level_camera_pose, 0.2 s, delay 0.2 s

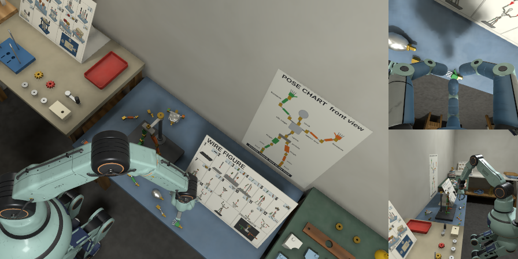R 85 1463 377, -1 100 0, 72 0 -70, 22, tips 0 -19 133, 17 9 132, -16 10 132. Base. Camera 2192, 8 89 44, 100 -9 0
R521866344499600500572500430022t500500500i500500500m500500500 B500500500

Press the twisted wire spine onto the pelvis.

R521865344500600500572500430022 B449544525
